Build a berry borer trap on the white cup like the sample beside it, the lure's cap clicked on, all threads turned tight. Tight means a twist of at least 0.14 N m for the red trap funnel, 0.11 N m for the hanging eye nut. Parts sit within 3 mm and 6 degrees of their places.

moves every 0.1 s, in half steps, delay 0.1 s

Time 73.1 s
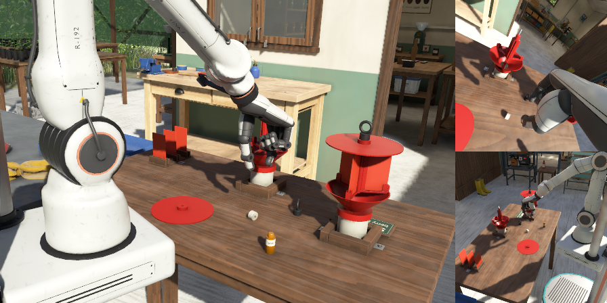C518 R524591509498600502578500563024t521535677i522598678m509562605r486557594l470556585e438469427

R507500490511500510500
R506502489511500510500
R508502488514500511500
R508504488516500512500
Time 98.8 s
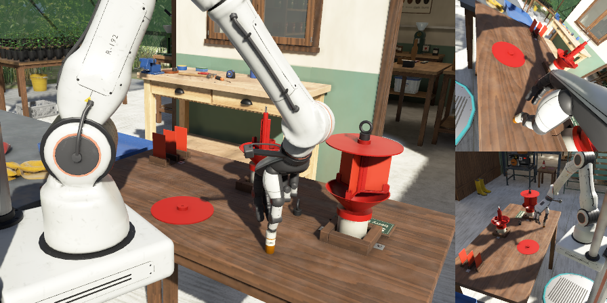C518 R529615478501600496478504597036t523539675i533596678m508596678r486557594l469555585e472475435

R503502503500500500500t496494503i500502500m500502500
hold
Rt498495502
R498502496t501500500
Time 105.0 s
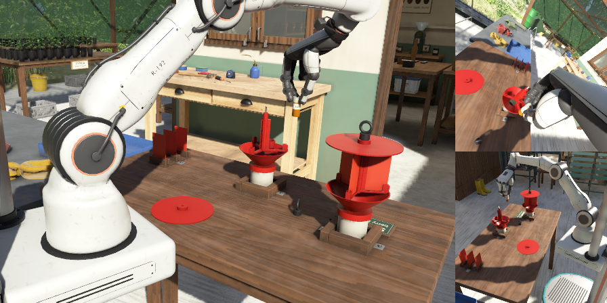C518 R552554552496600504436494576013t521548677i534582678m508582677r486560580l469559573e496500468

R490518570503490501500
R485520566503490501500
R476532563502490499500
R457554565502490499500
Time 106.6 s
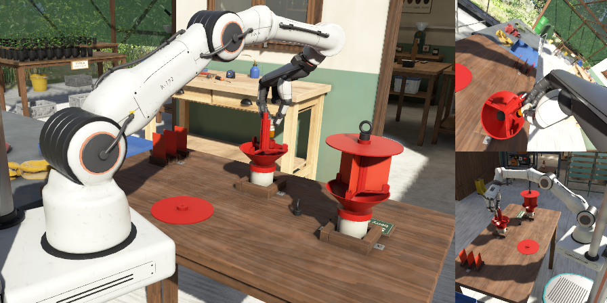C518 R538578575495600504427494568013t522548677i534583678m508583678r486561579l469559572e495512482

hold
hold
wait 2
R500498496
hold
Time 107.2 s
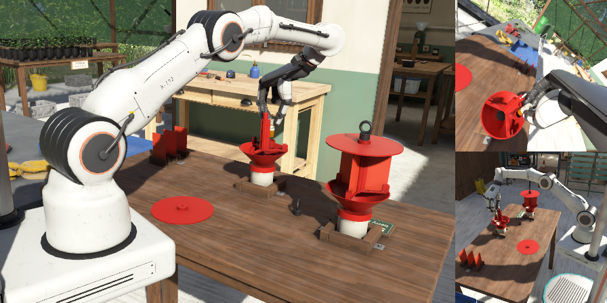C518 R538578575495600504427494568013t522548677i534582678m508583678r486561579l469559572e495512482

hold
R498496496
hold
hold
R499504498501500497500
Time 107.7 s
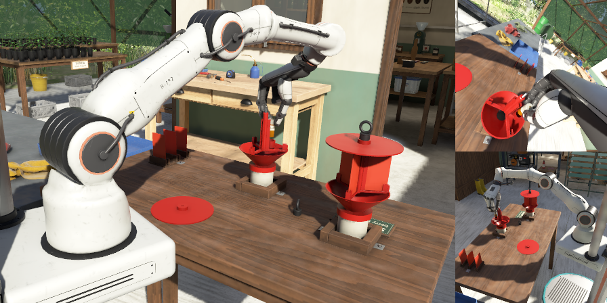C518 R538578575495600504427494568013t522548677i534582678m508583678r486561579l469559572e495512481

R499512498
R497512499501500497500
R499512498
R499508498
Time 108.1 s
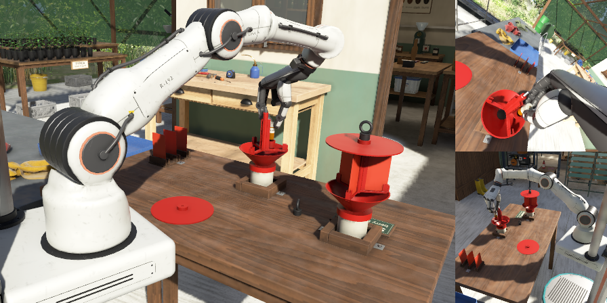C518 R538580575497600505426495568013t522548677i534582678m508583678r486561579l469559572e494511481

R501510497
hold
R498500496
hold
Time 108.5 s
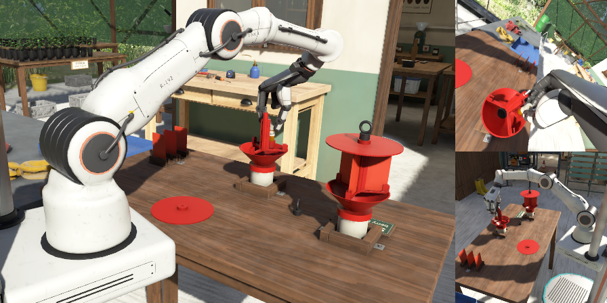C518 R538582575497600505426495568013t522548677i534582678m508583678r486561579l469559572e494511482

hold
R499506498
R499512498
R498516496
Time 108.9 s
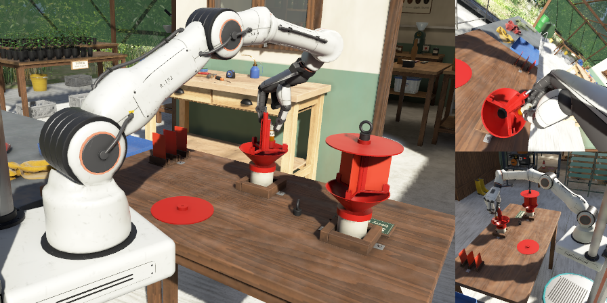C518 R538583575497600505426495568013t522548677i534582678m508583678r486561579l469559572e494511481

R498512496
R501506497
R501502497
Rt502514495m500494497
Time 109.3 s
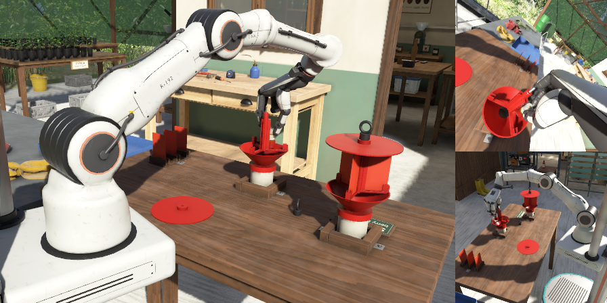C518 R538586575497600505426495568013t522548677i534582678m508583678r486561579l469559572e495512482

Rt502516495i498492497
Rt502512497i498493498m500495498
R498500496500498500500t500504499i499498499m500498499
Rt500499500i500501500m500501500
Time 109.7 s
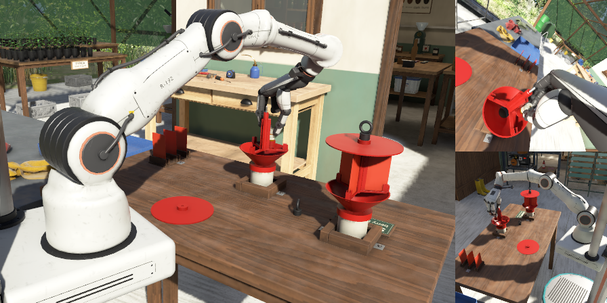C518 R538586575497600505426495567013t522548677i534582678m509583678r486561579l469559572e495512482

Rt500498500m500501500
Rt500498500i500502500m500502500
R501498497t500498500i500502500m500503500
R499496498500498500500t500495500i500507500m500507500r500499502l500499502
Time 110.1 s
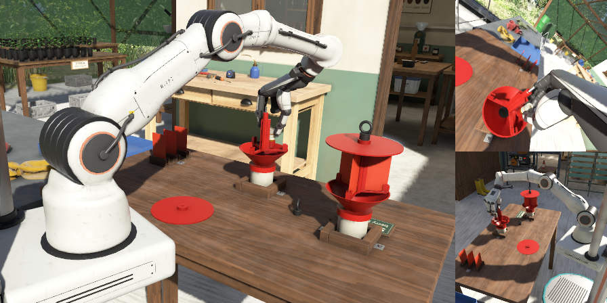C518 R538586575497600505426495567018t522545677i534584678m509585678r486561579l469559572e495512482

Rt500493500i500509500m500509500r500496504
R498494496t500495500r500498508l501497507
R498482496r500499506l501499505
R497468499500502500500r500500504l501499503
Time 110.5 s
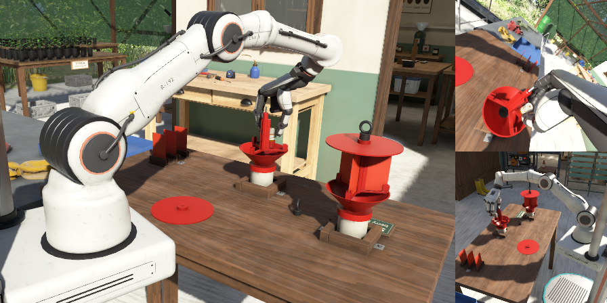C518 R538585575497600504425495566033t521539677i534593678m509594678r486558586l469556577e495512482

R491452515500510500500r500500503l501498504
R483444536500518500500r500500503l501498504
R470446566500528500500r500500503
R458456588500538500500r500500503l501500502
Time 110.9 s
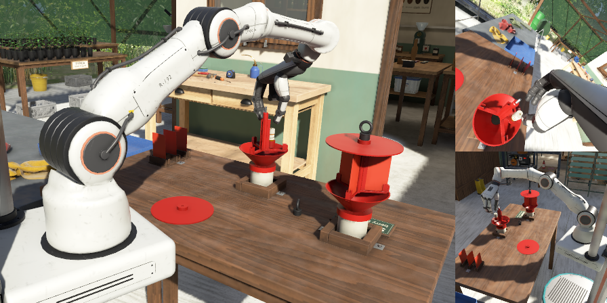C518 R536575581497600504432495574034t521539677i534594678m509594678r486558590l470555582e493510482

R449464597501542497500r500500503l500501502
R444466595504544498500
R435472590504548498500
R427478587505550498500
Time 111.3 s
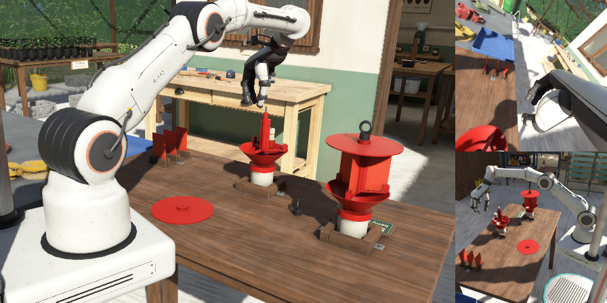C518 R522567605498600503464496593034t521539677i534594678m509594678r486558593l469555584e481506488

R423486578505546498500
R421492568505544498500
R422500561505542498500
R421506553504540498500
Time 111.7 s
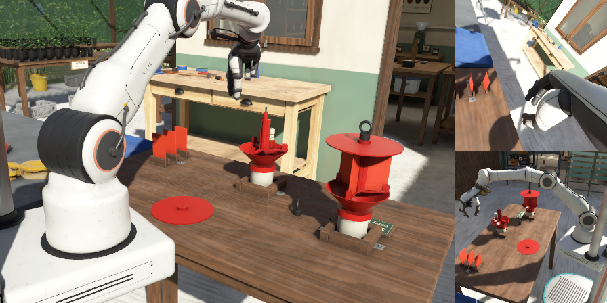C518 R508566619499600504494496600034t521539677i534594678m509594678r486558593l469555584e472501490

R424518545503538497500
R423526538503536497500
R424534531504532498500
R424544525502532499500
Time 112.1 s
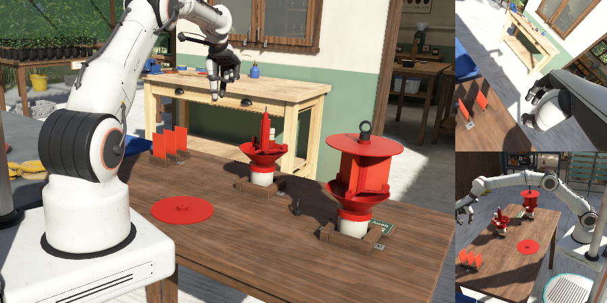C518 R491571629501600505522495597034t521539677i534594678m509594678r486558593l469555584e460499492

R423554519501530497500
R421560515501530497500
R422564512502530499500
R428560510501526497500
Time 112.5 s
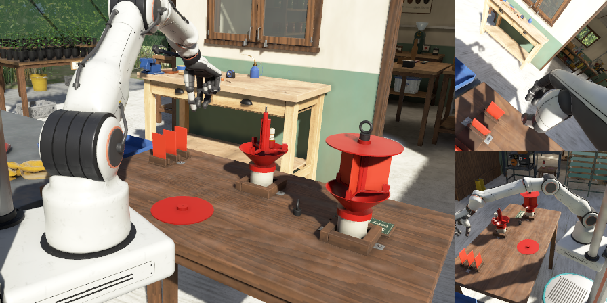C518 R474583633502600505545495589034t521539677i534594678m509594678r486558593l469555584e451501496

R444546507501520497500
R463526505502512499500
R482512499500506500500
R492504497
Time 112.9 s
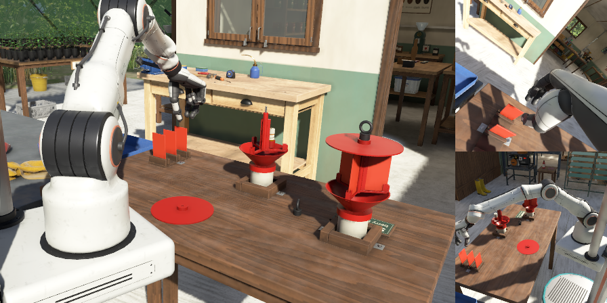C518 R464592635503600505556494582034t521539677i534594678m509594678r486558593l469555584e443505500

hold
R499498498500500500500
R501496497
hold
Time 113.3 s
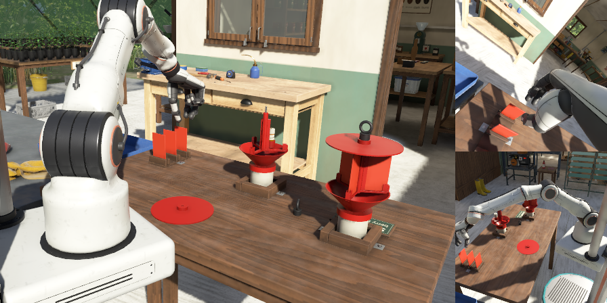C518 R463593635504600505557494582034t521539677i534594678m509594678r486558593l469555584e443506501

hold
hold
R493514503500498500500t500503500i500497500m500497500
R487530510500496500500i500499500m500499500
R489542509t500508498i499496499m500497499r500500498l501500498
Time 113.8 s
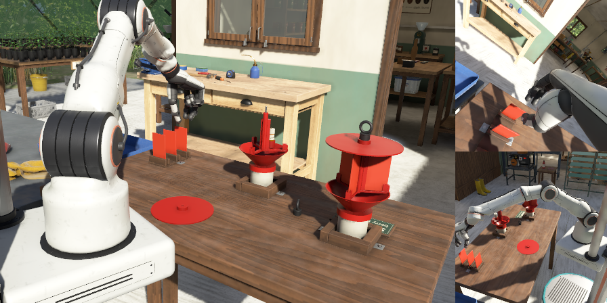C518 R462595636503600505556494583031t521540677i534592678m509593678r486558593l469555584e443507502

R495538504500498500500t500501500i500499500m501500500r500500501l501500500
R497530499t500505499i499497499m500497499r500500499l501500499
R498520496t500498501i500500501m500499501r500500501l500500501
R498508496t500502500i500499500m500499500
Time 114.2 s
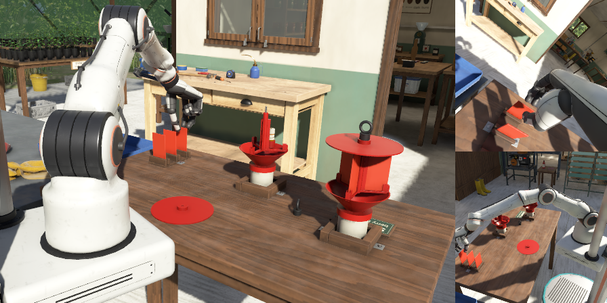C518 R461603637503600504555495584024t522545676i533590677m509591677r486558593l470555584e442511504

R501502497t501508498i500496499m500496499r500500497l500501498
Rt500501500i500499500m500499500r500500501l500500501
Rt500497501
hold
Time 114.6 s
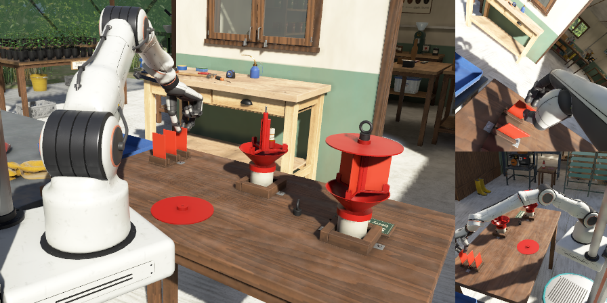C518 R461604638503600504555495584021t522547676i533589678m509589678r486557593l470555584e443512505

hold
hold
Rt500505500i500495500m500495500
hold
Rt500505500i500495500m500495500
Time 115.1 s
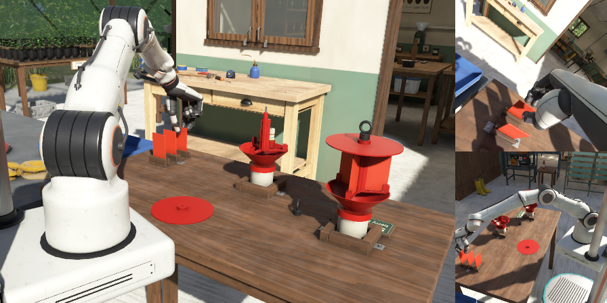C518 R461604638503600504555495584019t522546677i533587678m509587678r486558594l469555585e443512505

Rt500505500i500495500m500495500
Rt500505500i500495500m500495500
Rt500505500i500495500m500495500
Rt499505500i500494500m500495500
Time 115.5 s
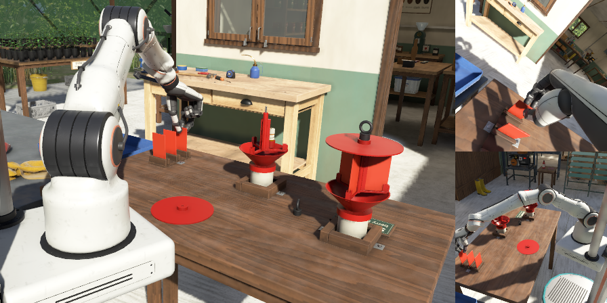C518 R461604638503600504555495584007t522553677i533580678m509580678r486558594l469555585e443512505

Rt499505500i500494500m500495500
Rt500505500i500495500m500495500
Rt501507497i499497498m500498498r500500499l501500499
Rt502514495i498495497m499496497r500500496l501500496
